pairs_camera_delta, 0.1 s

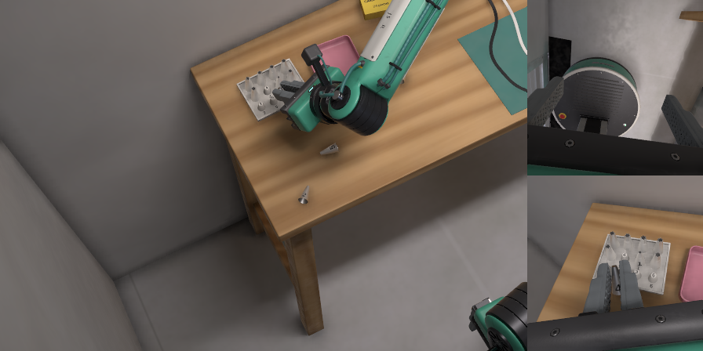R 35 -148 1532, -53 -21 82, 66 -71 25, 11. L 333 262 1237, 10 43 90, -43 -80 42, 110. Camera 2186, -10 -42 -90

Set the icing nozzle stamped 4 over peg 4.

R: position x=-1 y=-4 z=+8 rotation rx=+6.2 ry=-4.0 rz=+5.8 grip=-1 | L: position x=+0 y=+0 z=+0 rotation rx=+0.0 ry=-0.1 rz=+0.0
